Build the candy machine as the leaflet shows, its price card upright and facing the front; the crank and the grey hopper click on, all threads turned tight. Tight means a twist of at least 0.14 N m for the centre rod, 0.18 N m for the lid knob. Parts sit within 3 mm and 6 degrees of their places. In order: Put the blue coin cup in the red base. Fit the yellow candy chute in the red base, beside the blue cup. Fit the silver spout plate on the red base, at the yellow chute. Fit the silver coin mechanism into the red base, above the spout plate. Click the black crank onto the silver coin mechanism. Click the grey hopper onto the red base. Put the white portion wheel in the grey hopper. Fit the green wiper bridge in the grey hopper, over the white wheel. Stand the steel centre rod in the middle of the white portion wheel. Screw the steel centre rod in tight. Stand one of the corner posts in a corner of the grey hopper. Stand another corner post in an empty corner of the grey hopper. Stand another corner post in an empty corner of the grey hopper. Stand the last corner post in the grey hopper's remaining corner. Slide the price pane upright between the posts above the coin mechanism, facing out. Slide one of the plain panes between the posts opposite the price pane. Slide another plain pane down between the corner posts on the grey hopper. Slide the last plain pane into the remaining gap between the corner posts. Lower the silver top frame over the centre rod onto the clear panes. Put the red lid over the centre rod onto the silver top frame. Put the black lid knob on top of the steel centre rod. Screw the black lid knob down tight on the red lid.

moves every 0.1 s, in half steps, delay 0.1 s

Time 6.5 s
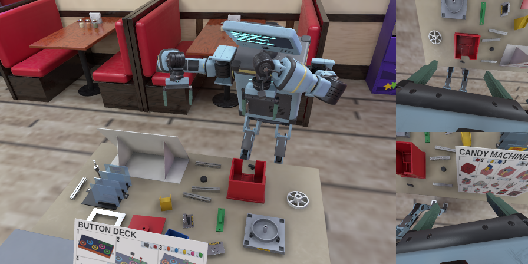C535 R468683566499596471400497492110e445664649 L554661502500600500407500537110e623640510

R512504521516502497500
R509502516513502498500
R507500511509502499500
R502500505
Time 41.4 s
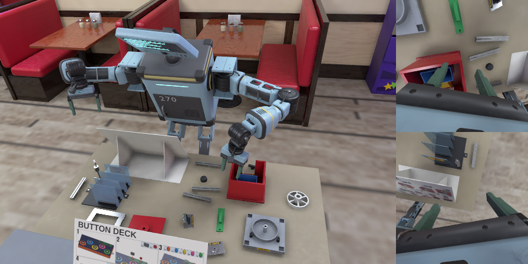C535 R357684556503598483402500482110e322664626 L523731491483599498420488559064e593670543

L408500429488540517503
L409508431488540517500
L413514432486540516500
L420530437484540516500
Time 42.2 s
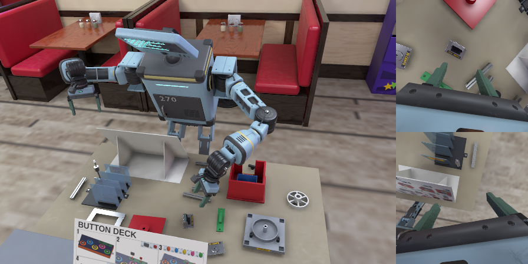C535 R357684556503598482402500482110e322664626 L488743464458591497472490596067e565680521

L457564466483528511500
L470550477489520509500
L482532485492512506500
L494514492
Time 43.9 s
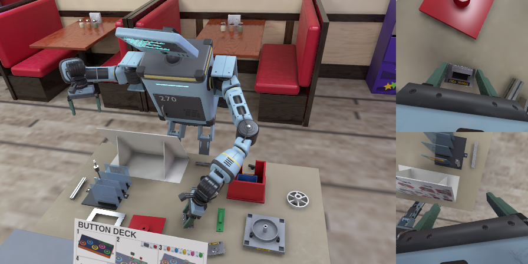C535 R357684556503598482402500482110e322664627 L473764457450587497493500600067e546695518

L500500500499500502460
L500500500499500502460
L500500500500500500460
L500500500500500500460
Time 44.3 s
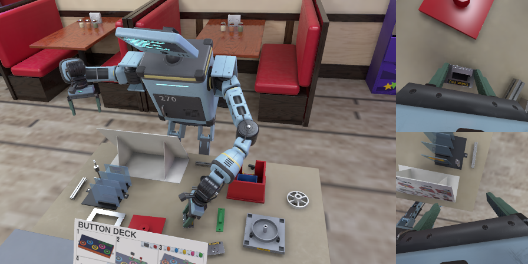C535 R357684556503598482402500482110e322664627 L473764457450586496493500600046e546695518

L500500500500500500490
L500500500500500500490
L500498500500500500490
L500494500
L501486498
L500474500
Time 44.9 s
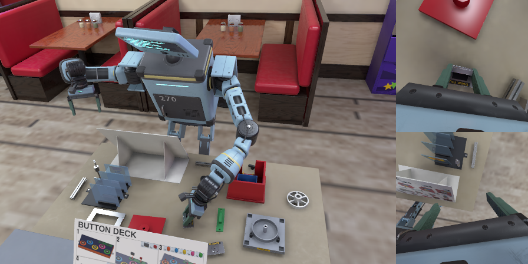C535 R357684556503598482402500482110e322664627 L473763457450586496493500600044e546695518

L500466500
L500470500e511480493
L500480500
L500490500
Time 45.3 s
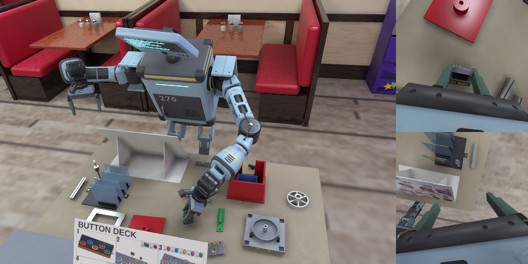C535 R357684556503598482402500482110e322664627 L473757457450586496493500600044e548692518

hold
hold
L504496499494504498500
L511492499484510497500
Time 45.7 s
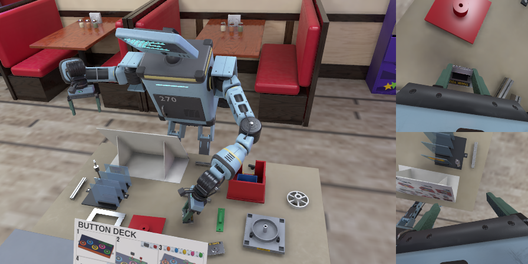C535 R357684556503598482402500482110e322664626 L473756457450586496493500600044e549691517

L522486499474520495500
L529482501465528492500
L534476499455534489500
L538474500449538487500
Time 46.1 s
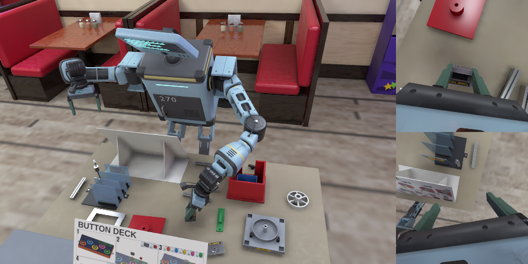C535 R357684556503598482402500482110e322664626 L477753457452587487507518598044e555689519

L542472502449540483500
L542472502448540480500
L540470499449540476500e548472521
L542470500450538472500
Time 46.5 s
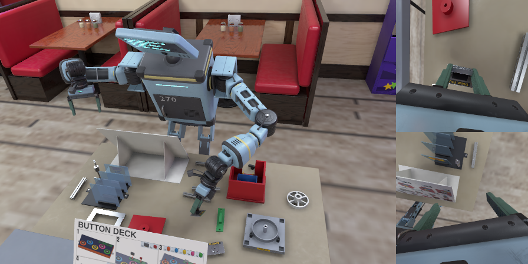C535 R357684556503598482402500482110e322664626 L486748457456584467537550578044e568685524

L542470500451538471500
L542472502452536467500
L542470500453534463500
L542470500454534461500
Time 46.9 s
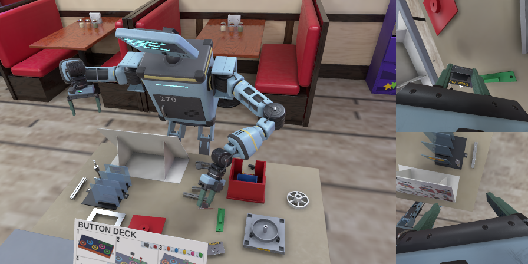C535 R357684556503598482402500482110e322664626 L495741457462577449568561541044e577680529

L544468500455532459500
L544470502455530457500
L542468502457528454500
L542470502459526452500
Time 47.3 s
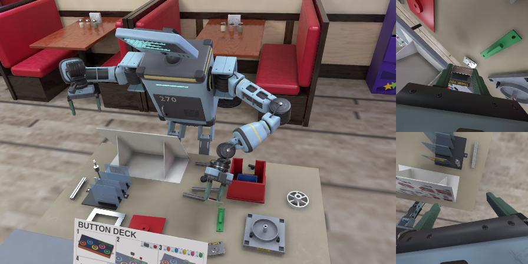C535 R357684556503598482402500482110e322664626 L504734457470567432590544503044e584677534

L538472500464522456500
L532476500471516461500
L523482501478512471500
L515488501487508483500
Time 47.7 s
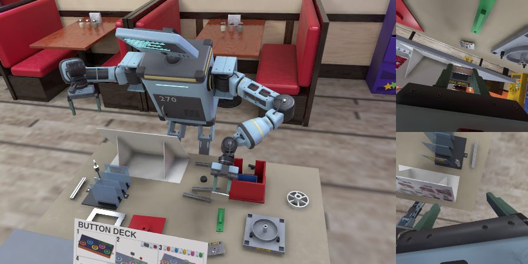C535 R357684556503598482402500482110e322664626 L513728458478555420598510480044e589676538

L509496499492504491500
L503498499
hold
hold
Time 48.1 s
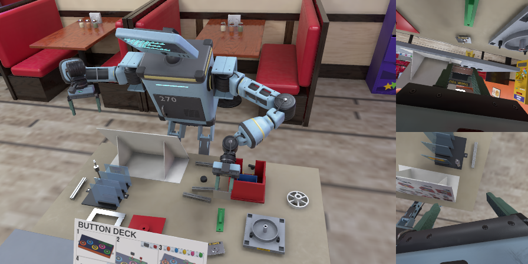C535 R357684556503598482402500482110e322664626 L515727458479551417597500476044e590676540

B497501500
B489502500
B478505501
B466508501
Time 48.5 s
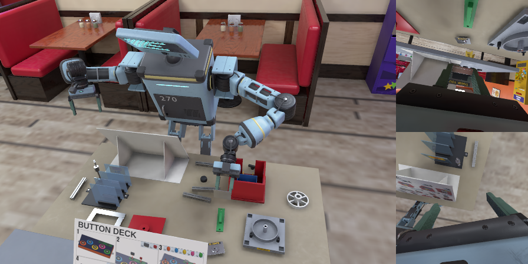C535 R358684558503598483402500482110e322664628 L516727460480552417597500476044e591676541

B456510501
B448511502
B442513502
B438514502
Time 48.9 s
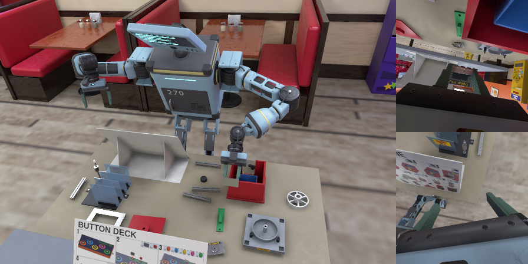C535 R368684576503598483402500481110e331664643 L526727478480552417597500477044e599676558

B436514502
B436514502
B439514502
B445513502
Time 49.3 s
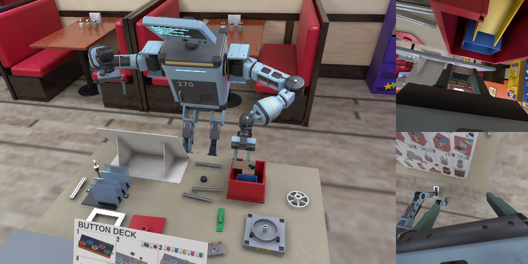C535 R381684601503598482402500481110e343664668 L540727504480551417597500477044e612676584

B452511502
B461508501
B471506501
B482504501
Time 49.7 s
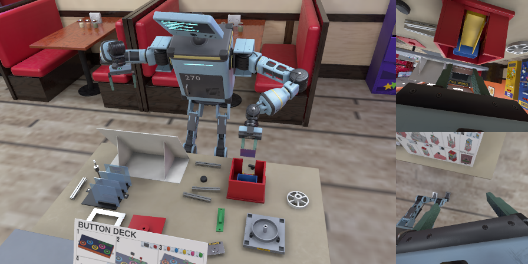C535 R390684619503598482402500480110e353664686 L550727523481551416597500478044e623676604

hold
hold
hold
hold
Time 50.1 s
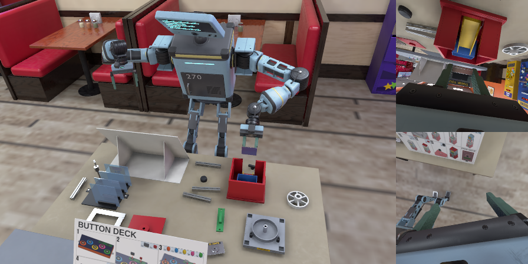C535 R392684620503598483402500480110e355664690 L551727525481552417598500478044e625676608

hold
hold
hold
hold
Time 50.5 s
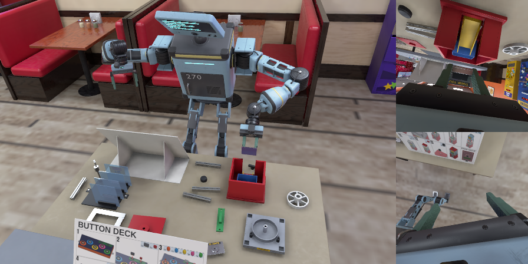C535 R392684621503598483402500480110e355664690 L551727525481552416598500478044e625676608

hold
hold
L502506501
L504512501
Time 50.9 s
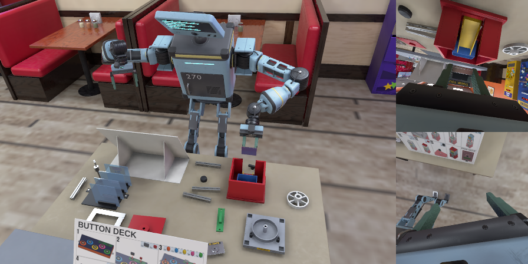C535 R392684621503598483402500480110e355664690 L551727525481551416598500478044e625676608

L503518503
L505520504500498500500
L503518503
L504512501
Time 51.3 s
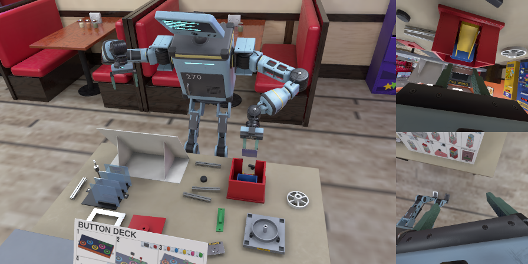C535 R392684621503598483402500480110e355664690 L552731526482552416598500479044e625677609

L502508501
hold
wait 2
L500502500
L499506502498500499500
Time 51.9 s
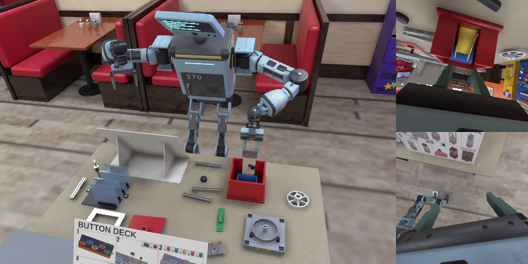C535 R392684621503598483402500480110e355664690 L552732526482552416598500479044e624678609

L499512502
L499514502497500501500
L499514502
L500510500
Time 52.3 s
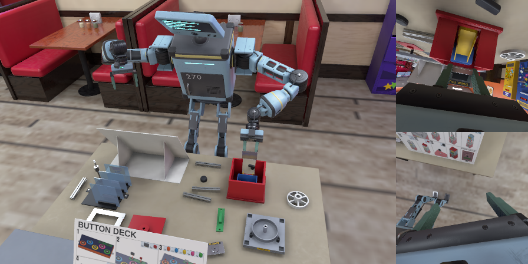C535 R392684621503598483402500480110e355664690 L552735526482551416598500479044e624679609

L500508500
L500510500
L500508500
L500504500
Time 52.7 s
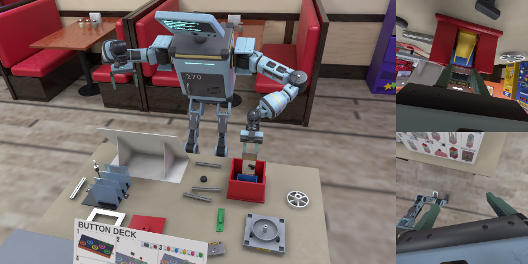C535 R392684621503598483402500480110e355664690 L552737526482550416598500479044e624680608

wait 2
L500500500
hold
L500502500
L500508500
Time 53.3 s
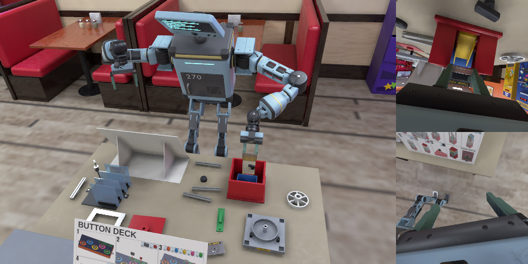C535 R392684621503598483402500480110e355664690 L552738526482550416598500479044e624680608

L500518500
L499534502
L499548502
L500556500
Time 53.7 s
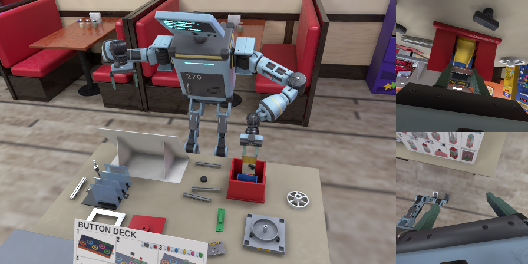C535 R392684621503598483402500480110e355664690 L552743526482550416598500479044e623682608

L500558500
L500556500
L499550502
L501538503e487514494
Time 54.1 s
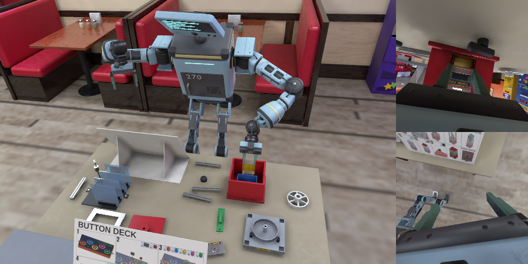C535 R392684621503598483402500480110e355664690 L552755526482550416598500479044e620689607

L499528502
L500516500
L500510500
hold
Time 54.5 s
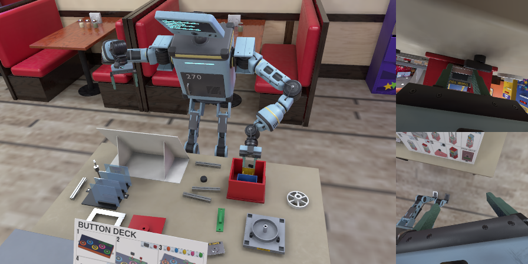C535 R392684621503598483402500480110e355664690 L552761526482550416598500479044e618691606

hold
hold
L500502500500500500512
hold
hold
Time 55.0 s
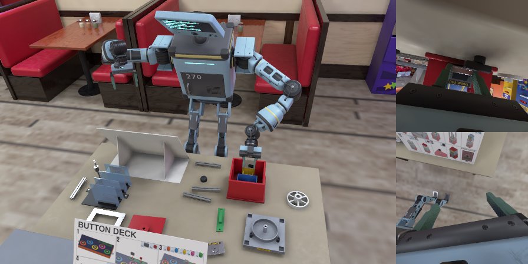C535 R392684621503598483402500480110e355664690 L552761526482550415598500479053e617692606

L500498500
L501496504
L502492511
L505486523
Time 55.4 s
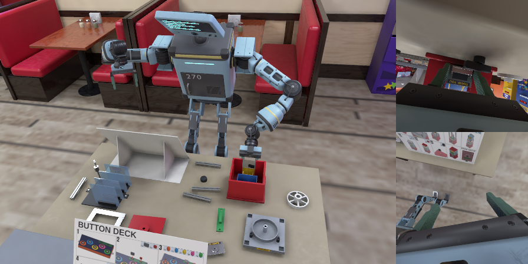C535 R391684621503598483402500480110e355664690 L552761527482550415598500479056e618691606

L507480534
L509480535
L506484525
L504492514
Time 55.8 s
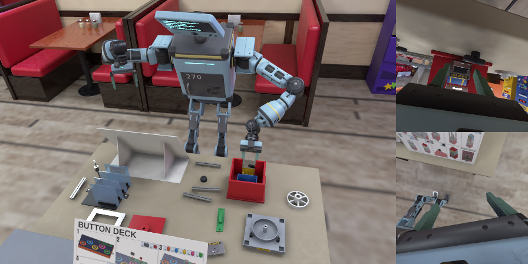C535 R392684621503598482402500480110e355664690 L554757533482550415598500479056e622689609

L500496506
hold
hold
hold
L500496500504496506497
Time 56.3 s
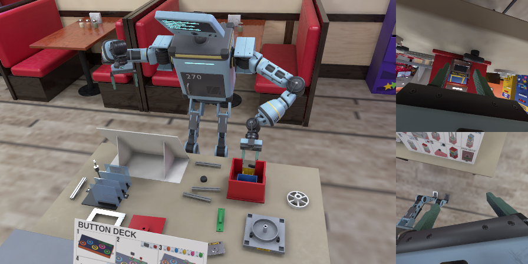C535 R392684621503598483402500480110e355664690 L554756534482550415598500479056e623688610

L500490500508490513495
L500480500512482525500
L502472501517474536497
L502462501521464543500
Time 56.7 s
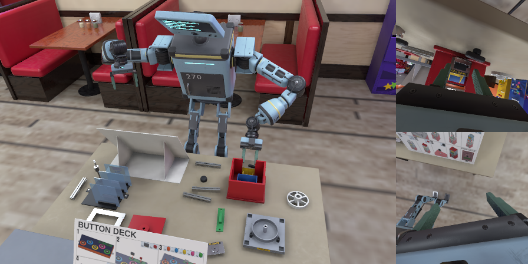C535 R392684621503598483402500480110e355664690 L554754535482553417598511486051e624687611

L501458503526458549497
L501456503527456551500
L501456503526456549500
L499456502524454546500
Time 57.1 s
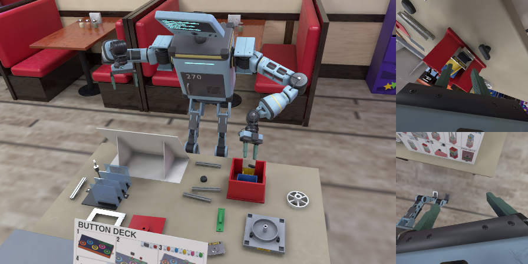C535 R392684621503598483402500480110e355664690 L554745535486562423587544519045e626684612

L502456501524450546495e500480494
L502456501524448546500
L501454503523448544497
L499456502524448542500
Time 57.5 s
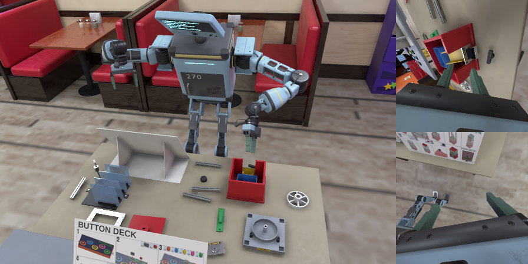C535 R392684621503598483402500480110e355664690 L555734536489572431548564560037e626680611

L500456500522446541497
L499462497521444539500
L496468492521442537497
L493476483521440537500
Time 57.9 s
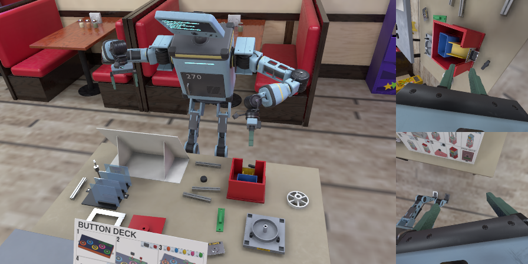C535 R392684621503598483402500480110e355664690 L554726536492579439506562579034e625678609

L488486475520440534500e471500467
L486494468519440532500
L483498463517438531500
L482502460518436529500
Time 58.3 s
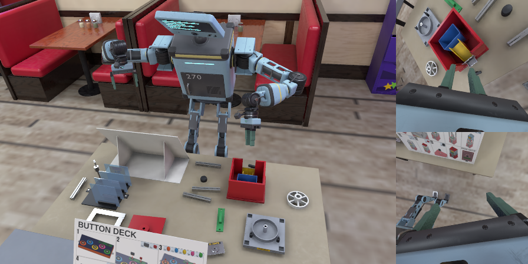C535 R392684621503598483402500480110e355664690 L552723531496586449456544578031e618679602

L482504460518436527500
L483504463517436525500
L486508468515434524500
L489518477514432522500e458508475
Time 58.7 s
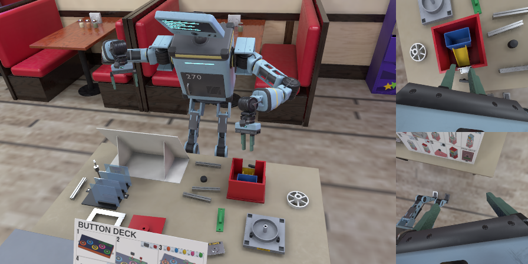C535 R392684621503598483402500480110e355664690 L548723522499592460417521551031e607682594

L493526485513432519500
L497530490512440515500
L499532497511450512500
L500524500508462509500
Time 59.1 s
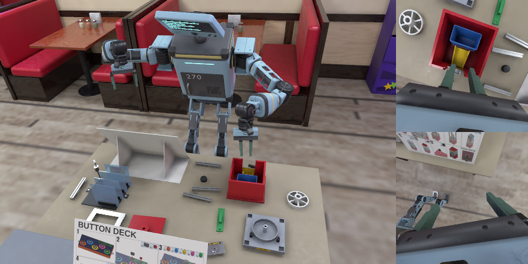C535 R392684621503598483402500480110e355664690 L546728519503595470400505507031e599685590

L500514500502476505500
L499508502501488503500
hold
hold
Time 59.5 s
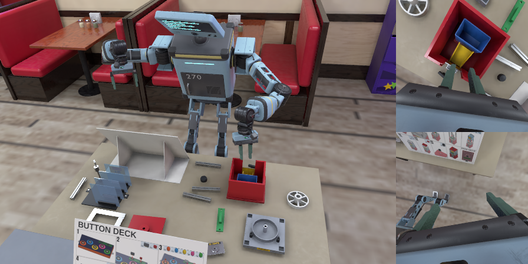C535 R392684621503598483402500480110e355664690 L546732519504597474401500486031e597687589

B501500500
B506499500
B514497500
B525495500
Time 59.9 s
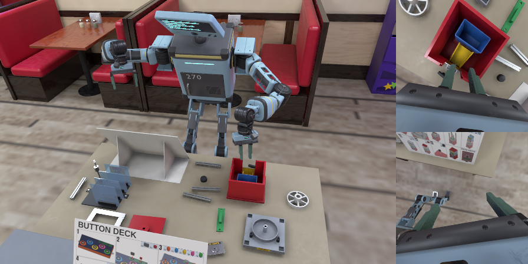C535 R391684620503598482402500480110e355664690 L546732518504597474401500486031e596687588

B536494500
B546492500
B553490500
B558489500
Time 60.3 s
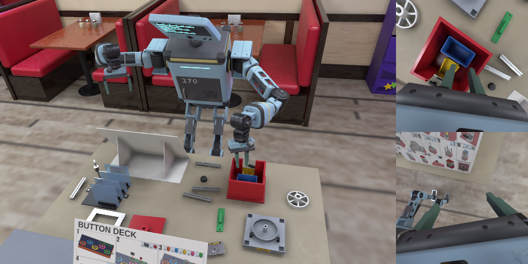C535 R384684604503598482402500480110e349664676 L539732502504597474401500486031e591687575

B563489499
B566488499
B567488500
B566488500
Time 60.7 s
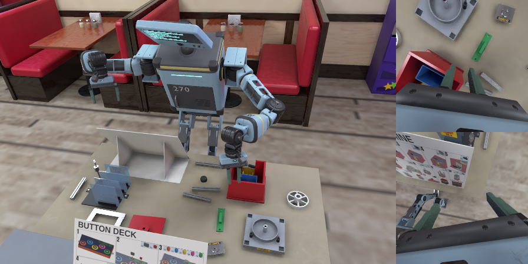C535 R373684578503598482402500480110e338664652 L527732476504597474401500486031e579687550

B563488500
B559489500
B553491500
B546492499
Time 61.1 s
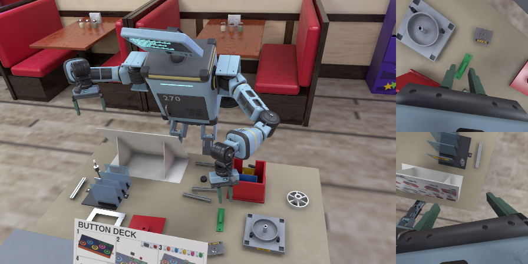C535 R361684553504598483402500480110e326664626 L516732451504597475401500486031e568687525

B537493500
L501498503 B528495500
B517497500
B507499500
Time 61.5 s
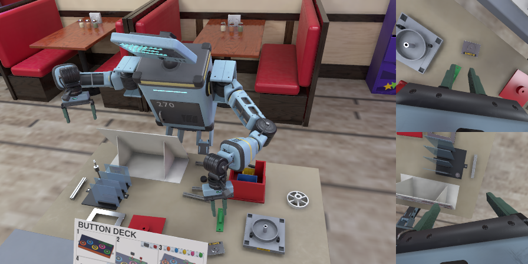C535 R355684539504598483402500480110e320664610 L510732437504597475401500486031e561687509

hold
hold
hold
hold
